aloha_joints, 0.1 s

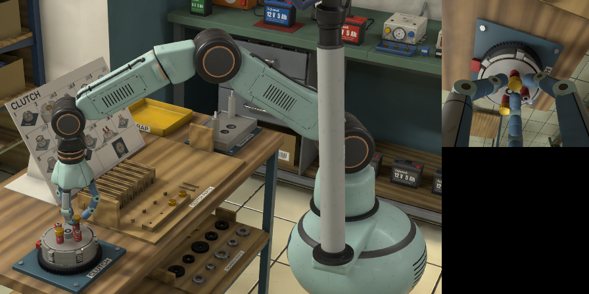R joints -37 44 70 -4 62 -128, 488 370 115, 0 0 -100, -97 23 0, 25, tips 0 -21 147, 18 10 146, -18 10 146. Torso joints 293. Base. Camera -476 1502 1049, 41 -79 -46, -88 -47 3
[-0.642, 0.760, 1.216, -0.077, 1.076, -2.232, 0.18, 0.000, -0.021, 0.147, 0.018, 0.010, 0.146, -0.018, 0.010, 0.146, 0.293, 0.000, 0.000, 0.000]

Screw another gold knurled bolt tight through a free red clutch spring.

[-0.642, 0.764, 1.217, -0.080, 1.071, -2.733, 0.16, 0.000, -0.018, 0.147, 0.016, 0.009, 0.146, -0.016, 0.009, 0.146, 0.293, 0.000, 0.000, 0.000]
